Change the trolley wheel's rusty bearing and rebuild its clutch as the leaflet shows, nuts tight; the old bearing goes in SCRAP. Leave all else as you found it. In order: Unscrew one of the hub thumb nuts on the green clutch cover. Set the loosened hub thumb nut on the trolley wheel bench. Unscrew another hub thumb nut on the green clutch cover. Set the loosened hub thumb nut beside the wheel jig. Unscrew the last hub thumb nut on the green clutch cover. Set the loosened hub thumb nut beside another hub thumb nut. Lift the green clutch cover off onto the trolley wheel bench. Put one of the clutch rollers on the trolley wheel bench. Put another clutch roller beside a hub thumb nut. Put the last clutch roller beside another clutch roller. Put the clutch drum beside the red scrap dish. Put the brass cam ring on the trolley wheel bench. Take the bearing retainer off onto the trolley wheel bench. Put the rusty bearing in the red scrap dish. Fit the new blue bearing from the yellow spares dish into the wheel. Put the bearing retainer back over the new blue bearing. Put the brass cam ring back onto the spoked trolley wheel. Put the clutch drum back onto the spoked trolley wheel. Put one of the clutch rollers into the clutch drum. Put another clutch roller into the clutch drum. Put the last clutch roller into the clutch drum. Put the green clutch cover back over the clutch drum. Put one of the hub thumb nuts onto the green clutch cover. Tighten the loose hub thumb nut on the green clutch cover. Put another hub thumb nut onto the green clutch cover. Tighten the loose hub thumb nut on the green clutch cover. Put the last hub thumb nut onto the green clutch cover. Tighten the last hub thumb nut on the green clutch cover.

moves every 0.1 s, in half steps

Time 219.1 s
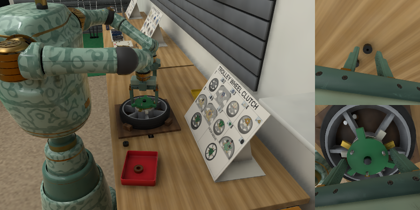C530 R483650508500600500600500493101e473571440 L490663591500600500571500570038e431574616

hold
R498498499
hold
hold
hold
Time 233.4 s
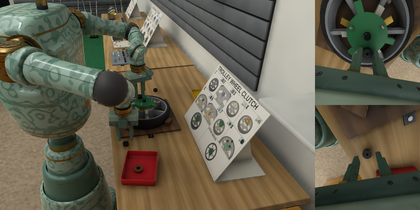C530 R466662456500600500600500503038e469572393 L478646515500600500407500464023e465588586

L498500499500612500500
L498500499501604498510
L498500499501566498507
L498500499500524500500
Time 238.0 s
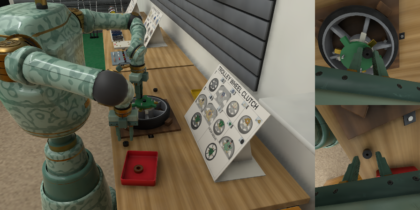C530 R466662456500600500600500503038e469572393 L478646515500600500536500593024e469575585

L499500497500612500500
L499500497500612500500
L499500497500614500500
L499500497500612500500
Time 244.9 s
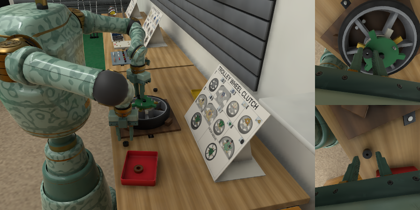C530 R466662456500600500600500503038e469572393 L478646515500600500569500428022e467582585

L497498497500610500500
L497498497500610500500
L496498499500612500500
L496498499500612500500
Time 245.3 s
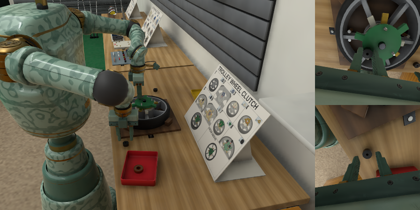C530 R466662456500600500600500503038e469572393 L478646515500600500495500400022e467584586

L496498499500612500500
L498498499500610500500
L498498499500612500500
L498498499500614500500
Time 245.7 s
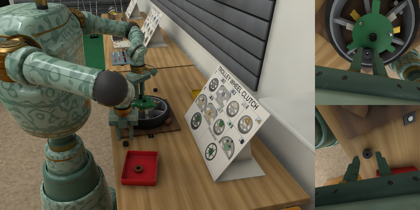C530 R466662456500600500600500503038e469572393 L478646515500600500425500434022e466587586

L498498499500612500500
L498498499501604498500
L498498499500568500500
L498498499500528500500
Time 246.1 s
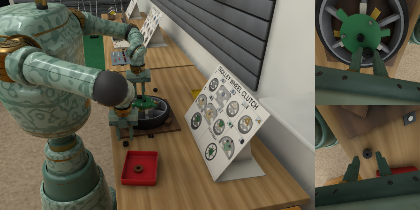C530 R466662456500600500600500503038e469572393 L478646515500600500400500496024e465589586

hold
hold
L498498499500532500500
L498498499500556500500
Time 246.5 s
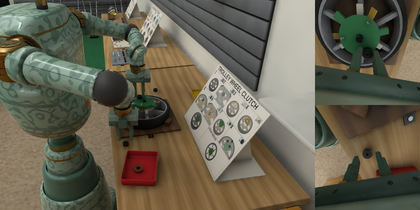C530 R466662456500600500600500503038e469572393 L478646515500600500400500506024e465589586

L500498500500542500500
L500500500500516500500
hold
hold
L500500500500500500510
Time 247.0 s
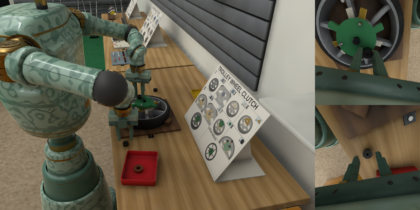C530 R466662456500600500600500503038e469572393 L478646515500600500403500525023e464590585

L500500500500500500507
hold
hold
hold
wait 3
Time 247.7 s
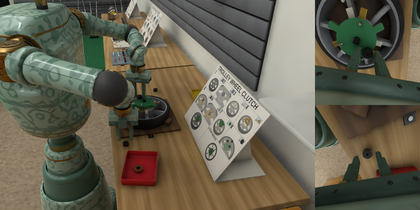C530 R466662456500600500600500503038e469572393 L478647515500600500403500525030e464590585

R500512500
R500524500
R498524499
R498518499
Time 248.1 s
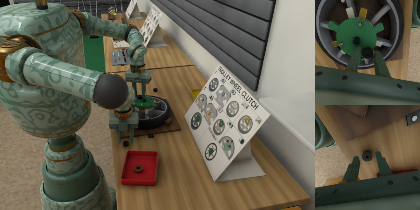C530 R466666456500600500600500503038e469575394 L478647515500600500403500525030e464590585

hold
R500502500
hold
hold
R500500500500500500462
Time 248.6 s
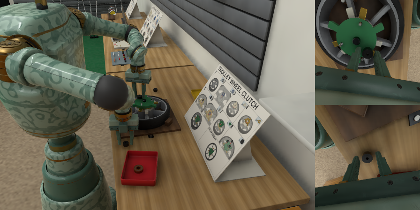C530 R466667456500600500600500503038e469576394 L478647515500600500403500525030e464590585

hold
hold
R497498501
hold
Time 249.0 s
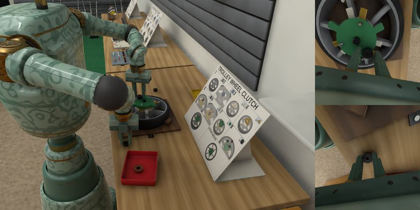C530 R466667456500600500600500503022e469576394 L478647515500600500403500525030e464590585

hold
hold
R500490500 L498488499
R500476500500494500500 L499476502500494500500
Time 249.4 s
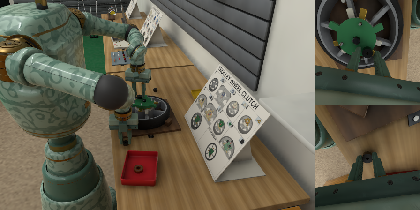C530 R466666456500600500600500504022e469575394 L478645515500600500403500525030e465590585

R501450503500464500500 L503472514500462500500e497482512
R502430507500430500500 L506476528500426500500
R505422519500406500500 L511486548500404500500
R512426535502396501500 L515496560500394500500
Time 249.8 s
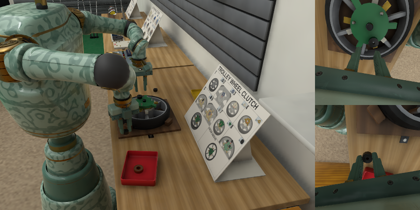C530 R467652459500600500583500555022e471562396 L480641522500600500405500469030e463585591

R518438557502394501500 L517502565500390500500
R523452572500396500500 L517506565500392500500
R527460584500394500500 L517508565500392500500
R529466589501394498500 L517510565500390500503
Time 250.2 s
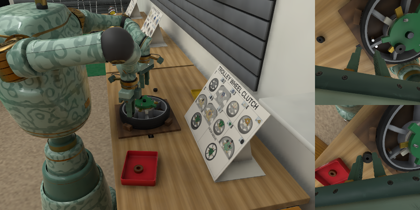C530 R471643472500600499529501596022e473550410 L483642534500600500449500414030e455580600

R530470592503394499500 L518512563500390500500
R530474592503396499500 L516514562500392500500
R528480586501402498500 L516516562500392500500
R524488576501414498500 L516516562500392500500
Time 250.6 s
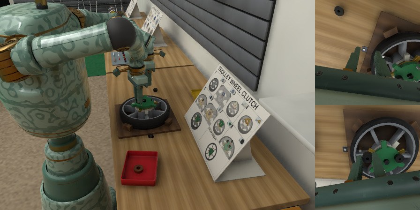C530 R479637493500600499448500586022e473548428 L488646550500600500537500407033e447578607

R517504554503434499500 L518514563500392500500
R510520530503456499500 L518514563500392500503
R504522510501478498500 L517514560500392500500
R501514503 L517516560500390500500
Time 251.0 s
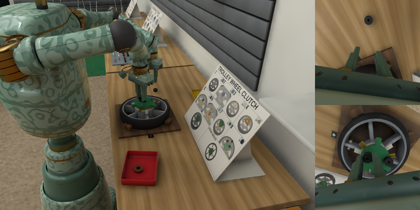C530 R481640500500600500427500568022e473551436 L492649563499600500593500464036e441577611

L517522560500390500500
R498502499 L516530558500394500500
L514542546500404500500
L510552534500418500500
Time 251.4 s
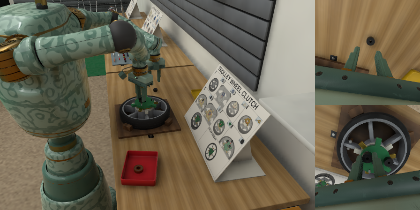C530 R481641500500600500427500568022e473552436 L495657575499600499593501538036e438577612

L505550519501442498500
L501538509501466498500
L499520502500486500500
L500506500500496500500
